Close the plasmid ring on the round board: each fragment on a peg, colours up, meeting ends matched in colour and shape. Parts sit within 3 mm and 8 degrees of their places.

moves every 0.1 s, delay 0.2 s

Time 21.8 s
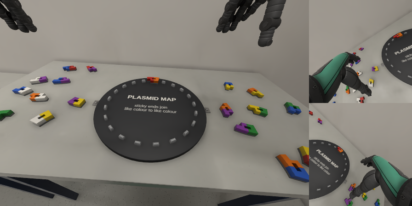C542 R545508312500600499489501599096t515488623i521606624m504606625r487607622l472604602e616502259 L441509303500600500512500401096t515512623i521394624m504394625r487393622l472396602e386504232 E493523

hold
E510501
E535503
E567506
E593509
E600510
E584508
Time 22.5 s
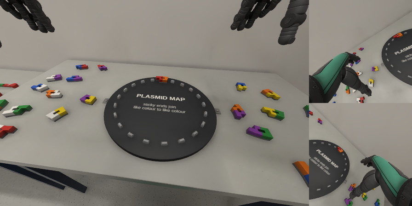C543 R558507305500600499504501600096t515488623i521606624m504606625r487607622l472604602e620502242 L453509311500600500497500400096t515512623i521394624m504394625r487393622l472396602e388504249 E502524

E553505
hold
hold
hold
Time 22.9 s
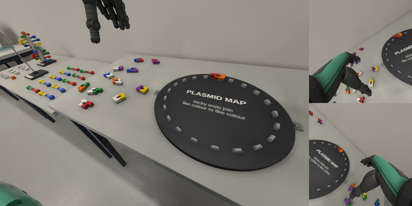C543 R580508285500600499534501594096t515488623i521606624m504606625r487607622l472604602e620502206 L483509323500600500466500406096t515512623i521394624m504394625r487393622l472396602e402504284 E521526

hold
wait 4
R500501500e500497498 L500501500e498497498
Re501494495 Le497494497
Re501491494 Le495491496
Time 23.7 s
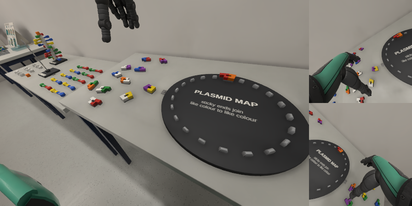C543 R582508284500600499536501593096t515488623i521606624m504606625r487607622l472604602e619502203 L484510323500600500465500406096t515512623i521394624m504394625r487393622l472396602e403504286 E522526

Re500490493 Le495490495
R500501500e500489492 L500502500e494489494
R501502501e500488491 Le494488493
Re500485490 Le494484492
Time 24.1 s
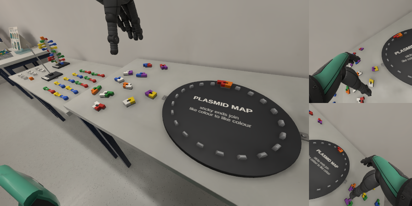C541 R583515286500600499536501593096t515488623i521606624m504606625r487607622l472604602e621505203 L486517327500600500464500407096t515512623i521394624m504394625r487393622l472396602e402507287 E522526

Re500484490 Le494484492
Re500483491 Le494483493
Re500482490 Le494482493
Re499480490 Le494480492
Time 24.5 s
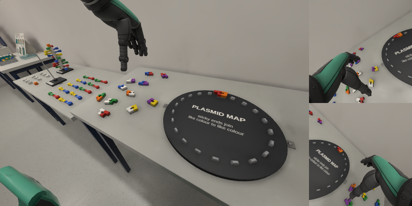C539 R585525291500600499537501593096t515488623i521606624m504606625r487607622l472604602e622509203 L488527331500600500464500407096t515512623i521394624m504394625r487393622l472396602e401510289 E522526

Re499480491 Le494480492
Re499481491 Le495480492
R500500500e499482492 Le496482493
Re499483494 L500500500e497484495
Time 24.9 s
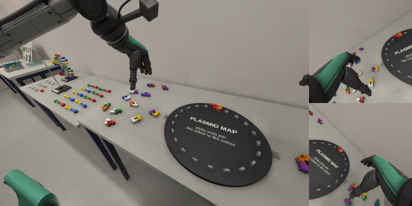C536 R587539296500600499537501593096t515488623i521606624m504606625r487607622l472604602e624514205 L491540337500600500464500407096t515512623i521394624m504394625r487393622l472396602e402515292 E522526

Re499482494 Le497482495
R500499500e499481494 Le497481494
Re499483495 L499500499e497483495
Re499486496 L499500499e498486496
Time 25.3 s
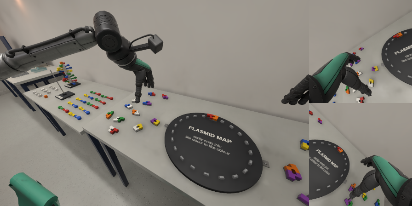C533 R589549300500600499537501593096t515488623i521606624m504606625r487607622l472604602e625517206 L493551342500600500463500407096t515512623i521394624m504394625r487393622l472396602e402519294 E522526

R500499501e499487497 Le498487497
Re499490498 L500499500
Re499491498 Le499491498
R500500499
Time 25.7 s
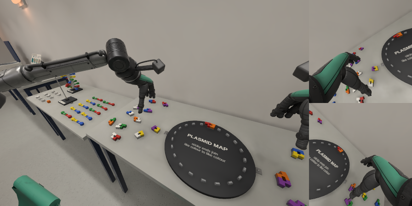C532 R591558304500600499537501593096t515488623i521606624m504606625r487607622l472604602e626520208 L494560345500600500463500407096t515512623i521394624m504394625r487393622l472396602e403522297 E522526

Re500495499 Le499493498
hold
hold
hold
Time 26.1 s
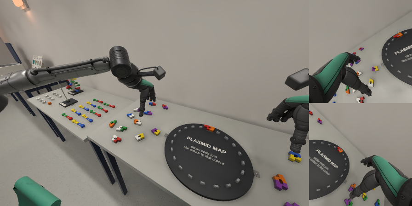C531 R591561304500600499537501593096t515488623i521606624m504606625r487607622l472604602e626521209 L495563346500600500463500407096t515512623i521394624m504394625r487393622l472396602e403523297 E522526

hold
hold
hold
B504501497
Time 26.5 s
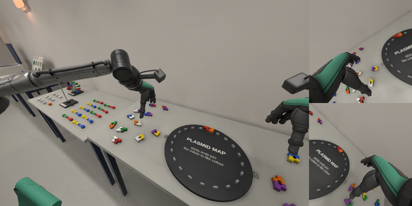C531 R591561305500600499537501593096t515488623i521606624m504606625r487607622l472604602e626522209 L495563346500600500463500407096t515512623i521394624m504394625r487393622l472396602e403523298 E522526

B511503491
B520505485
B528506479
B534507475
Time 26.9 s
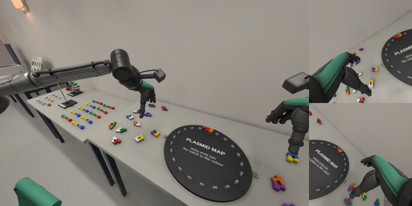C531 R591561305500600500537500593096t515488623i521606624m504606625r487607622l472604602e626522211 L495563347501600500463501407096t515512623i521394624m504394625r487393622l472396602e404523301 E522526

B538508472
B538508471
B537508471
B533507474
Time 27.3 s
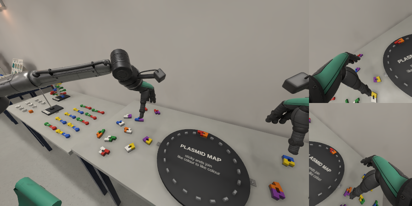C531 R591561305500600499537501593096t515488623i521606624m504606625r487607622l472604602e626522209 L495563346500600500463500407096t515512623i521394624m504394625r487393622l472396602e405523300 E522526

B527506479
B519504485
B511503492
hold
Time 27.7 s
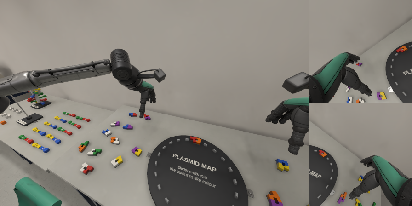C531 R591561304500600499537501593096t515488623i521606624m504606625r487607622l472604602e626522208 L495563346500600500463500407096t515512623i521394624m504394625r487393622l472396602e404523298 E522526

hold
hold
hold
hold
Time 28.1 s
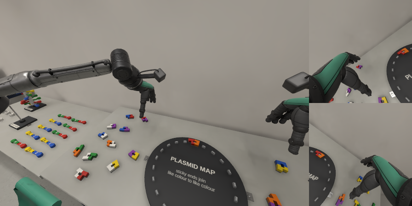C531 R591561305500600499537501593096t515488623i521606624m504606625r487607622l472604602e626522209 L495563346500600500463500407096t515512623i521394624m504394625r487393622l472396602e404523298 E522526

hold
hold
hold
E499502
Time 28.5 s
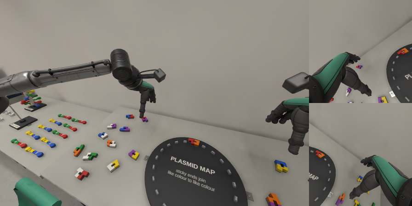C531 R591561305500600499537501593096t515488623i521606624m504606625r487607622l472604602e626522209 L495563346500600500463500407096t515512623i521394624m504394625r487393622l472396602e403523297 E522526

E486519
E464548
E439580
E422602
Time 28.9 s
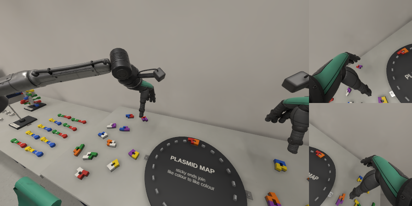C533 R589560307500600499535501594096t515488623i521606624m504606625r487607622l472604602e626521212 L492562346500600500465500406096t515512623i521394624m504394625r487393622l472396602e402522296 E521528

E421605
E435587
E459554
hold
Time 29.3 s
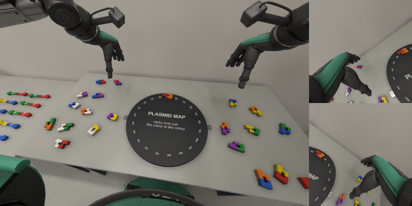C556 R562552333500600499506501600096t515488623i521606624m504606625r487607622l472604602e625512254 L457553342500600500494500400096t515512623i521394624m504394625r487393622l472396602e386514267 E503550

hold
hold
hold
hold
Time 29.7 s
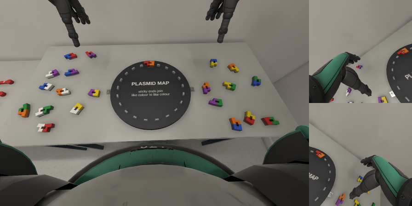C564 R551549341500600499496501600096t515488623i521606624m504606625r487607622l472604602e622510268 L446551339500600500505500400096t515512623i521394624m504394625r487393622l472396602e383511258 E498558

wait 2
Lr500504501
Li501500500m501500500r500524499l501512505
Li502500500m502500500r501558481l504543504
Li503500500r502561455l507563481
Lr503541449l506551455
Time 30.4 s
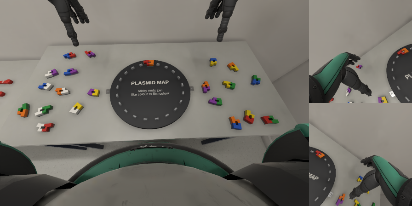C564 R551549341500600499496501600096t515488623i521606624m504606625r487607622l472604602e622510268 L446551339500600500505500400096t515512623i522395624m505394625r487420620l473410608e383511257 E498558

Ll503524457
Lr501501487
Lr500500496l500500494
Lr500499496l500500496
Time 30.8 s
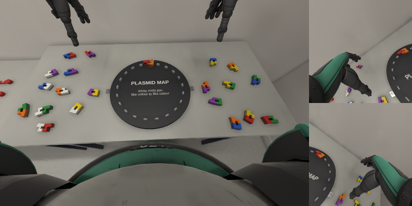C564 R551549341500600499496501600096t515488623i521606624m504606625r487607622l472604602e622510268 L446551339500600500505500400096t515512623i524394624m506394625r490461570l478461564e383511257 E498558

Rr500497501
Ri501500500m501500500r500476499l501488505 Lr500500498l501500498
Ri502500500m502500500r501442481l504457504 Lr500500499l501500499
Rr502439455l507437481
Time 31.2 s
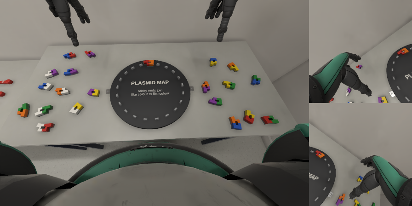C564 R551549341500600499496501600096t515488623i521606624m504606625r487601623l472602603e622510268 L446551339500600500505500400096t515512623i524394624m506394625r490460566l478461560e383511257 E498558

Ri502500500r503459449l506449455
Rr502487465l503476457
hold
Rl500500494
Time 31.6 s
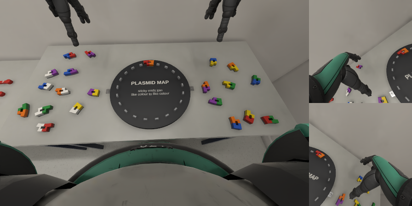C564 R551549341500600499496501600096t515488623i524605624m506606625r490539573l479538569e622510268 L446551339500600500505500400096t515512623i524394624m506394625r490460566l479461560e383511257 E498558

R503502500500502500500t500503501i500493501m500496500r500501496l500500496 L498502501t500496501i500507501m500504500
R511507498501509500500t500509501i500488501m500491500 L490508506500498500500t500491501i500513501m500509500
R524514497501518500500t500511501i500486501m500488500 L480516512500495500500t500489501i500514501m500512500
R539524496500530501500t500511500i500488500m500488500 L467527521500492500500t500487500i500512500m500512500
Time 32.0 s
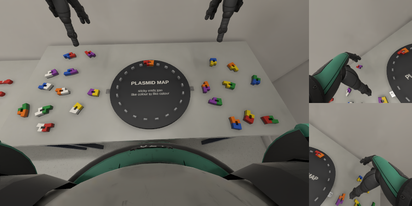C564 R552551341500600500501500600095t515491624i524599625m506603625r490540567l478539561e622511268 L444552340500600500505500400094t515508624i524401625m506398625r490460566l479461560e382512257 E498558

R551532495500539501500t500511500i500489500m500488500 L457535527500490500500t500488500i500512500m500512500
R556535494500543500500t500513500i500489500m500488500 L451539530500490501500t500487500i500511500m500512500
R557535494499544499500t500514500i500495500m500488500 L450540530500489501500t500488500i500505500m500512500
R558535494499545500500i500495500m501495500e503508495 L450540530501489500500t500494500i500505500m500505500e501507508
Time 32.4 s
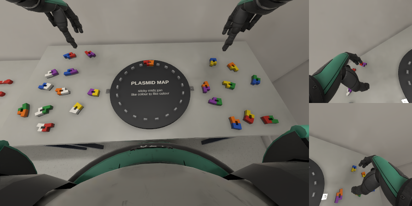C564 R571562339499600501548500588065t515505624i524584626m506587625r490540566l478539560e626517262 L428565351500600500518499402063t515493624i524417626m506413625r490460566l479461560e381517257 E498558

R558536494499545500500t500504500i500497500m501495500e502506497 L451540530501489500500t500496500m500505500
R558535494500545499500t500499500i500499500m500499500 L451539530501489501500t499500500i500501500m500501500
R558535493499545499500t500507499i500496499m500494499r500500499l501500498 L451539530500489501500t500491499i499504499m500505499r500499499l500499499
R558535494499545500500t500502500i500499500m500498500l501500500 L453537530501489500500t500498500i500501500m500502500r500499500l500499500
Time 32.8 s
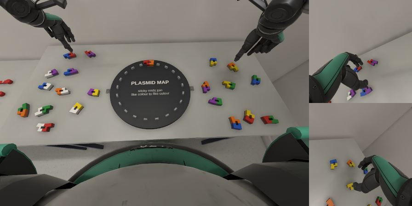C564 R595576336499600500591500542050t515514624i524579626m507580625r490540566l478539560e627520261 L408582363500600499533499406051t515486624i524421626m506420625r490460566l479461560e383520261 E498558

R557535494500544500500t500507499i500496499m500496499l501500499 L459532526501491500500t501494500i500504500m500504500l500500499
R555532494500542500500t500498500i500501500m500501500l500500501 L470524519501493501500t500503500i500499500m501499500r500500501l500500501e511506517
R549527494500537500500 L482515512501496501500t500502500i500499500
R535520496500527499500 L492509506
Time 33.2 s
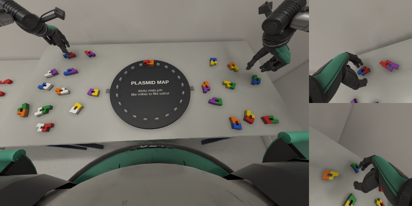C564 R618591334499600500598501481042t515519624i524576625m506576625r490540566l479539559e627523262 L391596373500600499545499410043t515481624i524424625m506424625r490459566l479461559e387524269 E498558

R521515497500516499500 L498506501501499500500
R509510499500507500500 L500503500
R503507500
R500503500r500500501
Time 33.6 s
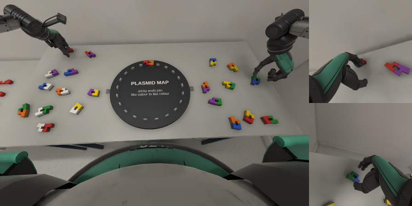C564 R629598333500600500589500455047t515516624i524578625m506578625r490540566l479539560e625525265 L389599375500600500546500411047t515484624i524422625m507422625r490460566l479461560e388526271 E498558

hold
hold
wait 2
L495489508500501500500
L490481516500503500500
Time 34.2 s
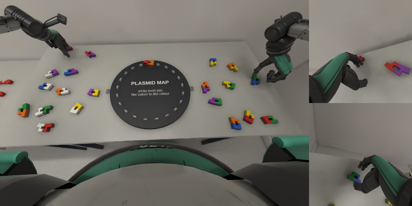C564 R629599333500600500589500455047t515516624i524578625m506578625r490540566l479539560e625525266 L389599375500600500546500411047t515484624i524422625m507422625r490460566l479461560e388526271 E498558

L483485527500505500500
L478497532500506501500
L481506528500506501500
L487511519
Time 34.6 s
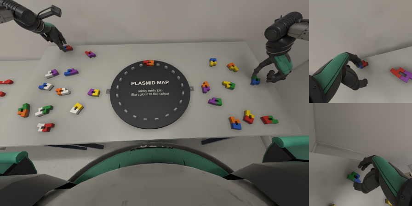C563 R629599333500600500589500455047t515516624i524578625m506578625r490540566l479539560e625525266 L384594383500600500542500409047t515484624i524422625m507422625r490460566l479461560e394527279 E498558

L493511509501502500500
L497507503
L499503500
hold
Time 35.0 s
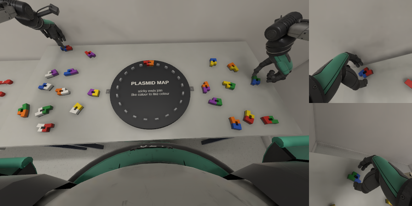C564 R629599333500600500589500455047t515516624i524578625m506578625r490540566l479539560e625525265 L380598389500600500537500407047t515484624i524422625m507422625r490460566l479461560e400532284 E498558

hold
hold
L500500500
R498501500 L500502500500499500500
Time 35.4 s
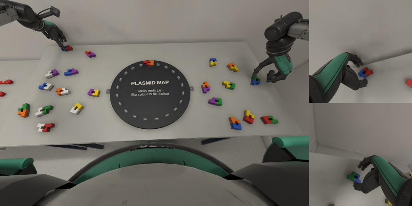C564 R629599333500600500589500455047t515516624i524578625m506578625r490540566l479539560e625525266 L380599389500600500537500407047t515484624i524422625m507422625r490460566l479461560e400532284 E498558

R496503500 L499503500500498500500
R496504500500499500500 L499505500500498500500
R498505500 L499505500
R500505500 L500505499
R500505500 L500505500
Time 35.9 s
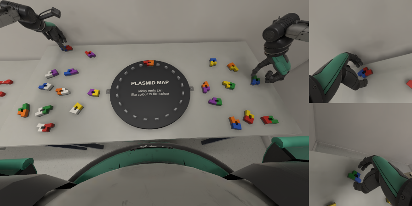C564 R627600333500600500590500456047t515516624i524578625m506578625r490540566l479539560e625526266 L379601389500600500539500408047t515484624i524422625m507422625r490460566l479461560e401533285 E498558

R500504500 L500505500
R500504500 L500505500
R500504500 L500505499t500499500i500501500
R500505500 L500506500t500493500i500503500m499503500r500500499l500500499
